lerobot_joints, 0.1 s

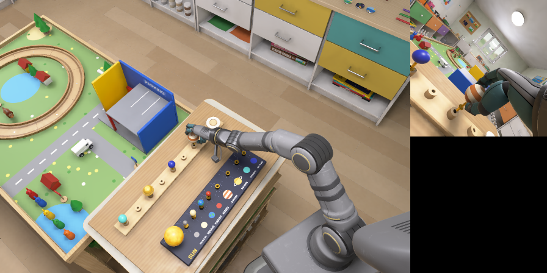R joints 0 41 13 96 -27 -21 12, 651 159 861, 44 19 -88, 80 35 48, 40, tips 13 13 104, 18 66 105, 3 66 105. Torso joints 474. Base. Camera 17 453 1970, 47 -25 -85, -53 -85 -4
{"j1.pos": 0.4, "j2.pos": 40.6, "j3.pos": 12.8, "j4.pos": 95.6, "j5.pos": -27.4, "j6.pos": -21.0, "j7.pos": 12.1, "grip.pos": 50, "thumb_x.pos": 13.0, "thumb_y.pos": 13.3, "thumb_z.pos": 104.2, "index_x.pos": 17.7, "index_y.pos": 66.0, "index_z.pos": 105.2, "middle_x.pos": 3.2, "middle_y.pos": 66.3, "middle_z.pos": 104.7, "t1.pos": 473.9, "forward.pos": 0.0, "left.pos": 0.0, "turn_left.pos": 0.0}

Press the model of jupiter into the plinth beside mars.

{"j1.pos": 4.5, "j2.pos": 34.4, "j3.pos": 17.1, "j4.pos": 101.4, "j5.pos": -32.8, "j6.pos": -20.1, "j7.pos": 15.3, "grip.pos": 32, "thumb_x.pos": 13.8, "thumb_y.pos": 24.8, "thumb_z.pos": 102.3, "index_x.pos": 18.0, "index_y.pos": 58.2, "index_z.pos": 104.2, "middle_x.pos": 3.4, "middle_y.pos": 61.7, "middle_z.pos": 103.8, "t1.pos": 473.9, "forward.pos": -0.1, "left.pos": 0.1, "turn_left.pos": 0.0}
